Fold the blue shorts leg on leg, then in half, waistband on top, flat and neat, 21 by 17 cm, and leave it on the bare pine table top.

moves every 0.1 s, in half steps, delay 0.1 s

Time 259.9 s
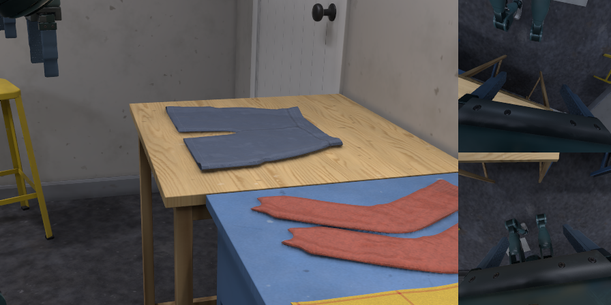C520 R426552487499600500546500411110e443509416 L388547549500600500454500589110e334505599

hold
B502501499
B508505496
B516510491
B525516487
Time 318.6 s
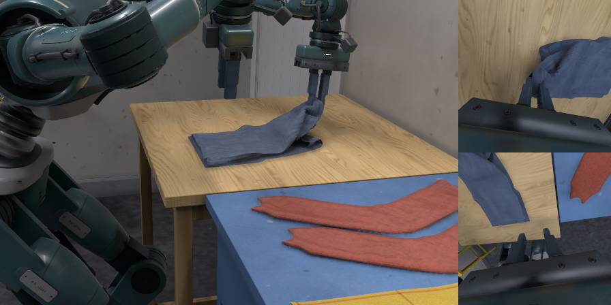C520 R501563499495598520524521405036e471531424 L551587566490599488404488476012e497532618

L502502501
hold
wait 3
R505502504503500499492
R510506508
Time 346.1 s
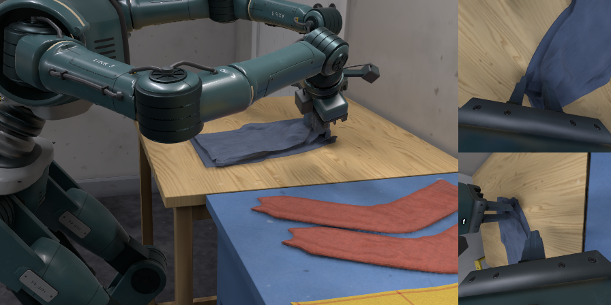C520 R545584516510578562538554425000e483551435 L550594553500600500416500554032e499534608

L504496501500466500500
L504496501500464500500
L504496501500466500500
L503496503500466500500
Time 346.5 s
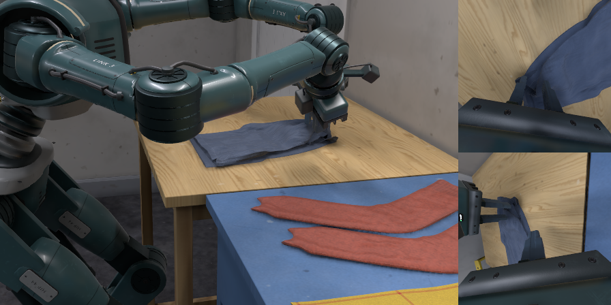C520 R545584516510578562538554425000e483551435 L551593553500600500405500530032e499533607

L503498503500466500500
L503498503500464500500
L504498501500464500500
L504498501500466500500
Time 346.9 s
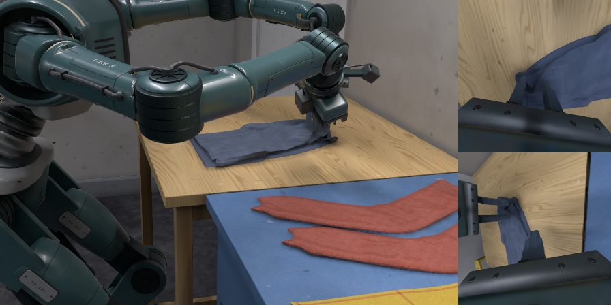C520 R545584516510578562538554425000e483551435 L551592554500600500400500504032e499533607

L503498503500466500500
L503498503500466500500
L503498503500466500500
L503500503500466500500
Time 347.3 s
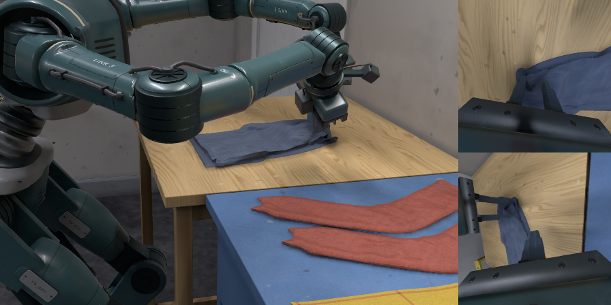C520 R545584516510578562538554425000e483551435 L552592555500600500402500478032e499532607

L503500503500464500500
L504500501500464500500
L504500501500466500500
L503500503500470500500
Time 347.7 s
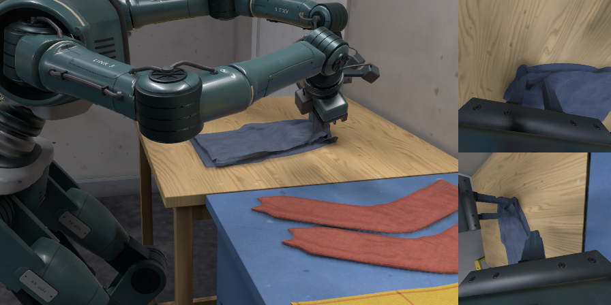C520 R545584516510578562538554425000e483551435 L553592555499600500410500456032e499532607

L503498503500474500500
L503498503500482500500
L502500501500488500500
hold
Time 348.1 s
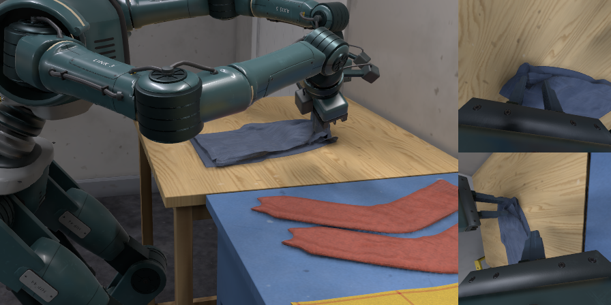C520 R545584516510578562538554425000e483551435 L553592556499600500419500441032e499532606

hold
L499502497501500498497
L500506496499498497500
L502510494498492499500
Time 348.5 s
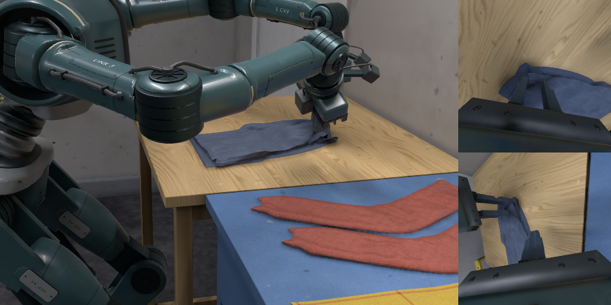C520 R545584516510578562538554425000e483551435 L553592555500600500420500440029e499532607

L503514493500488500500
L504518491500486500500
L503522493500486500500
L501524498500490500500
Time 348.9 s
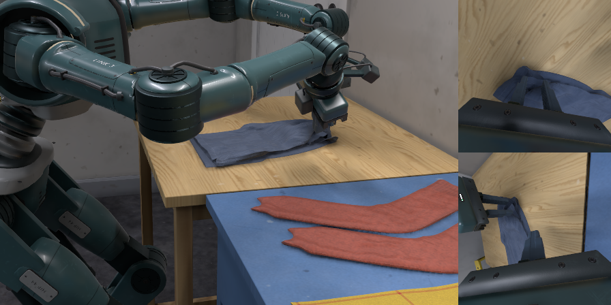C520 R545584516510578561538554425000e483551435 L554596554500600500426500432029e499534605

L498522499500492500500
L495520502
L494518504500498500500
L495512507
